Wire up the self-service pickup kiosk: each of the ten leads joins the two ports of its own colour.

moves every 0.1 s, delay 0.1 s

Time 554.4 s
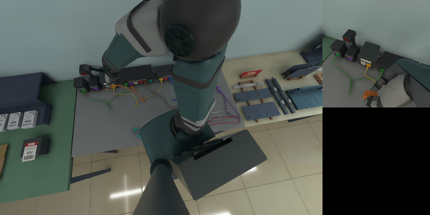C567 R428639339462583460495541591003t517534625i516559626m507545562e507529295 E476569

R512444515498505497500t501514495i502485495
R510443516498504497500t502515495i503483494
R509443516499504498500t501517494i503481493
R507443516499504499500t502519493i503480492
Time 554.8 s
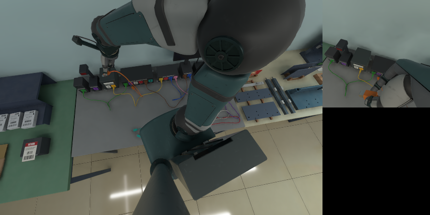C567 R433616345462584461503544590003t517534624i516559626m507545562e519527288 E476569

R505443517499504499500
R505443517500504500500
R505444517500504500500
R505443517500504500500
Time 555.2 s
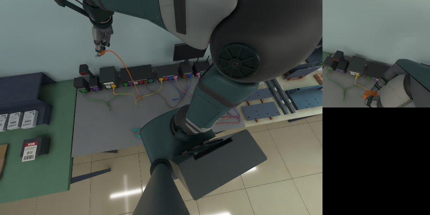C567 R436595351461584462508544589003t517534624i516558626m507545562e522527285 E476569

R505444516500504500500
R504450515500503500500
R503458513500503500500
R502474508
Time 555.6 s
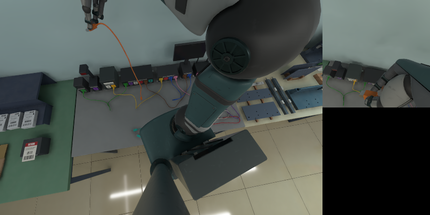C567 R438570358458584465514544589003t517534624i516558626m507545562e521527286 E476569

hold
hold
hold
hold
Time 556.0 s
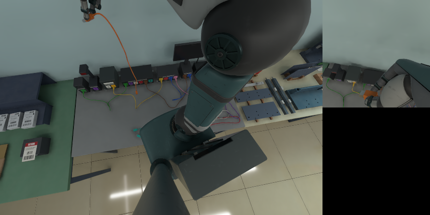C567 R438566359458584465515544589003t517534624i516558626m507545562e520527287 E476569

hold
hold
hold
hold
